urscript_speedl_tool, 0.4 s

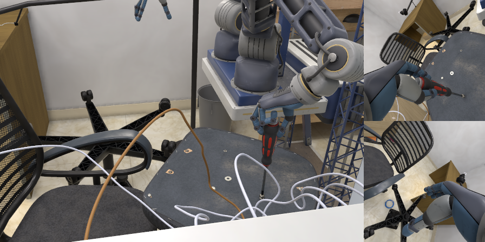R -89 337 1220, 0 100 0, -98 0 -18, 81, tips 13 -10 103, 18 89 104, 3 90 105, -11 90 102. L 194 434 691, -4 100 1, 90 4 -44, 21, tips 12 -20 104, 19 -52 105, 4 -54 105, -8 -36 47. Camera 1289, 0 51 86, 100 -1 0

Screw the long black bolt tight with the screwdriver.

speedl(in_tool([0.000, 0.000, 0.000, 0.00, 0.00, 0.00]), a=5) # right
rq_move(0) # right
set_thumb([0.000, 0.000, 0.000]) # right
set_index([0.000, 0.000, 0.000]) # right
set_middle([0.000, 0.000, 0.000]) # right
set_ring([0.000, 0.000, 0.000]) # right
speedl(in_tool([0.002, 0.005, 0.000, 0.01, 0.07, 1.39]), a=5) # left
rq_move(236) # left
set_thumb([0.000, 0.000, 0.000]) # left
set_index([0.000, 0.000, 0.000]) # left
set_middle([0.000, -0.003, 0.002]) # left
set_ring([0.000, 0.000, 0.000]) # left
